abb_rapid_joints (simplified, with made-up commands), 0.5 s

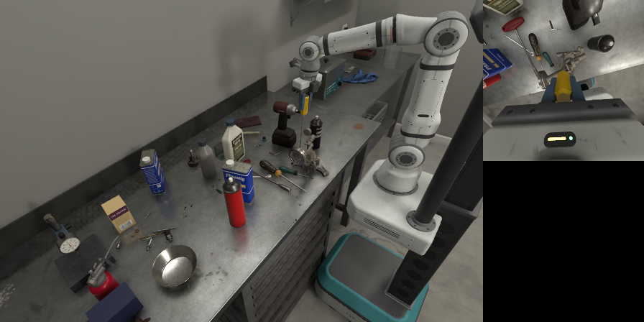R joints -16 -4 108 -1 72 -152, 439 101 316, 6 -1 -100, -20 -98 0, 25. Torso joints 526. Base. Camera -59 950 853, 56 -53 -64, -74 -67 -10
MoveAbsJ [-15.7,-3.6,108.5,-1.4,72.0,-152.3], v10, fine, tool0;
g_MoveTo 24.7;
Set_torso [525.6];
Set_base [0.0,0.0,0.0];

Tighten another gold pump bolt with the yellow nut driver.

MoveAbsJ [-15.7,-3.6,109.0,-1.6,71.3,-152.2], v10, fine, tool0;
g_MoveTo 15.1;
